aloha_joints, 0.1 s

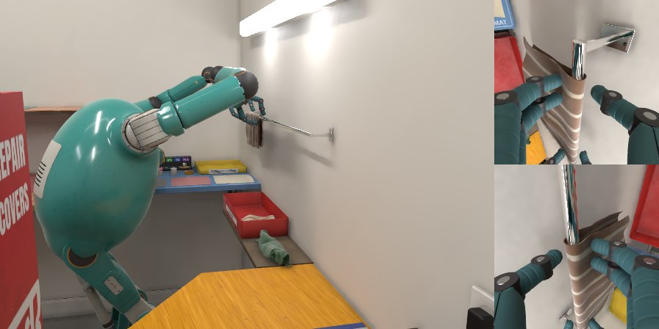R joints 132 46 -75 99 -112 90 96, 593 -10 1121, 72 -3 -70, -67 23 -70, 32, tips 0 -25 146, 12 24 147, -12 24 147. L joints 100 68 -41 92 -94 73 23, 653 174 1124, 58 -42 -70, 68 -23 70, 32, tips 0 25 145, 12 -24 147, -12 -24 146. Torso joints 410. Base. Camera -395 -1638 1276, 49 85 -18, 87 -50 0
[1.737, 1.195, -0.712, 1.598, -1.640, 1.275, 0.405, 0.25, 0.000, 0.025, 0.145, 0.012, -0.024, 0.147, -0.012, -0.024, 0.146, 2.299, 0.796, -1.316, 1.734, -1.954, 1.572, 1.680, 0.25, 0.000, -0.025, 0.146, 0.012, 0.024, 0.147, -0.012, 0.024, 0.147, 0.410, 0.000, 0.000, 0.000]

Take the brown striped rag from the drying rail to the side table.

[1.737, 1.195, -0.712, 1.598, -1.640, 1.275, 0.405, 0.25, 0.000, 0.025, 0.145, 0.012, -0.024, 0.146, -0.012, -0.024, 0.146, 2.299, 0.796, -1.316, 1.734, -1.954, 1.572, 1.680, 0.25, 0.000, -0.025, 0.146, 0.012, 0.024, 0.147, -0.012, 0.024, 0.147, 0.411, 0.000, 0.000, 0.000]
